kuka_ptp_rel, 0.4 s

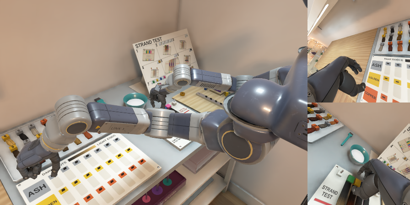R joints 14 55 -67 81 19 -83 57, 578 -30 58, 0 0 -100, 100 -6 0, 23, tips 15 21 124, 15 73 126, 7 44 67, -10 42 59, -21 39 54. L joints 1 64 61 96 -42 -88 -33, 455 526 170, 0 0 -100, -71 -70 0, 34, tips 15 -23 124, 24 -71 125, 6 -71 125, -10 -40 66, -22 -39 60. Torso joints 545. Base. Camera -43 627 692, 58 -59 -56, -70 -72 3

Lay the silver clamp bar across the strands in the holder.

R: PTP_REL {A1 5.47, A2 -1.86, A3 -0.05, A4 7.58, A5 -4.59, A6 -11.96, A7 10.75}
R: GRIP(23.7)
R: SET_middle({middle_x -0.2, middle_y -1.4, middle_z 4.3})
R: SET_ring({ring_x 0.1, ring_y -0.3, ring_z 2.5})
R: SET_little({little_x 0.1, little_y 0.1, little_z 2.6})
L: PTP_REL {A1 0.03, A2 0.05, A3 -0.03, A4 -0.06, A5 -0.04, A6 -0.02, A7 0.01}
L: GRIP(33.9)
